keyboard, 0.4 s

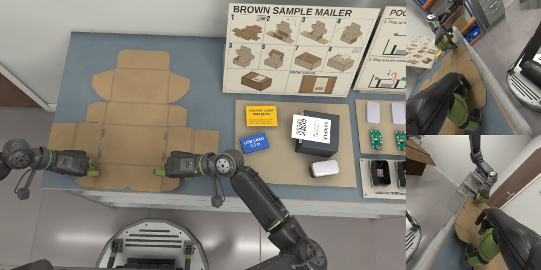R -98 981 188, -34 94 2, -94 -34 5, 31, tips 17 15 107, 16 77 108, 6 43 74, -10 40 66, -21 39 60. L -373 1016 198, 4 100 1, -100 4 4, 30, tips 16 -15 107, 16 -78 107, 6 -43 74, -10 -40 66, -22 -39 60. Base. Camera 1014, 0 95 31, 100 0 0

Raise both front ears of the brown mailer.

R> a1 r2 x4 L> d1 r11 k1 l9 x2 index -1 0 0
